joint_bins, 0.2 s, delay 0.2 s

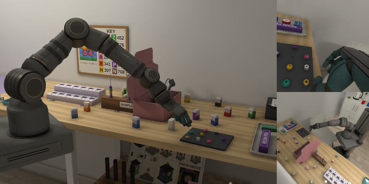R joints -18 49 -46 97 -9 19 103, 551 -242 69, 42 -4 -91, -10 -99 -1, 14, tips 14 21 91, 14 58 92, 6 37 62. Torso joints 502. Base. Camera -170 -1005 498, 54 80 -28, 83 -56 -1

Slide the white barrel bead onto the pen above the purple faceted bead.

130 132 129 126 129 127 128 45 128 128 128 128 128 128 128 128 128 128 128 128 128
